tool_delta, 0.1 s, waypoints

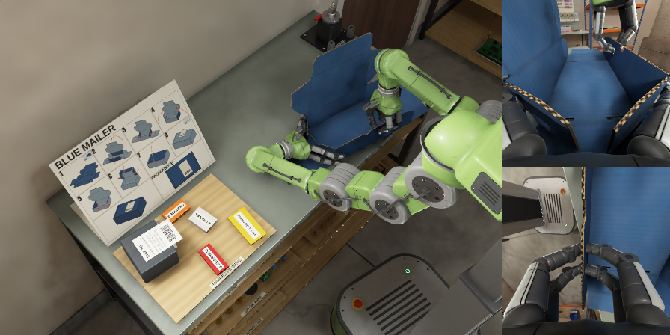R 417 1276 1005, 9 99 -13, -55 16 82, 0, tips 19 -8 142, 18 6 141, -18 3 140, -18 -10 143. L 239 1300 992, 85 17 49, 49 5 -87, 126, tips 19 99 128, 18 -102 129, -18 -98 132, -18 99 131. Base. Camera 1338, 0 83 55, 100 0 0

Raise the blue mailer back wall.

R501501500501500500500t500512493i500488494m500486492r500522487 L498500487500500500499t500501499i500500500m500514509r500503499 B500500500
